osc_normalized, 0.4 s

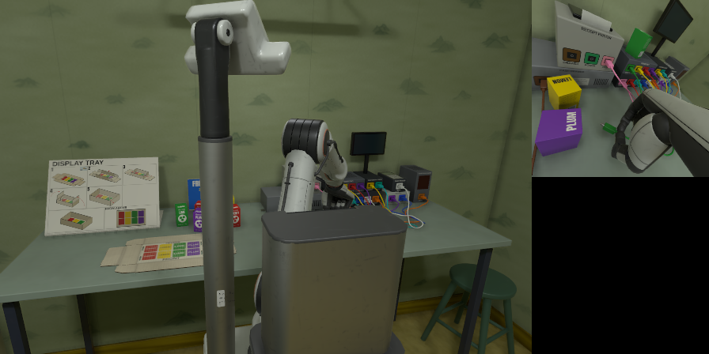R 605 -345 860, 11 10 -99, 69 -72 0, 0, tips 25 56 154, 26 75 157, 9 64 89, -15 61 79, -31 60 72. Base. Camera -557 189 1391, 94 -22 -27, -22 -98 1

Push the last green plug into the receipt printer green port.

[-0.139, 0.084, -0.051, 0.092, -0.062, 0.373, 1.00, 0.000, 0.000, 0.000, 0.000, 0.000, 0.000, 0.000, 0.000, 0.000, 0.000, 0.000, 0.000, 0.000, 0.000, 0.000, 0.000, 0.000, 0.000]
